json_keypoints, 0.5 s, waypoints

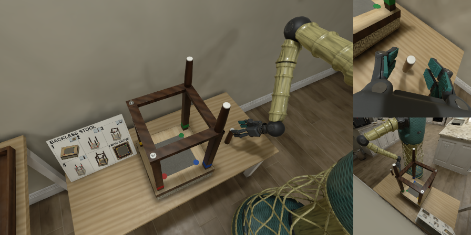R 357 -475 199, 58 -40 -71, -57 -82 0, 74. Base. Camera 688 198 1181, 4 -59 -80, -100 -8 1
{"arm": {"points": [287.5, -426.7, 283.9, 384.1, -436.5, 199.1, 330.4, -514.0, 199.3]}, "base": [0.0, 0.0, 0.000]}

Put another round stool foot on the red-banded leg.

{"arm": {"points": [317.5, -447.0, 199.6, 413.9, -456.8, 114.6, 360.1, -534.3, 114.8]}, "base": [0.3, 0.0, 0.000]}
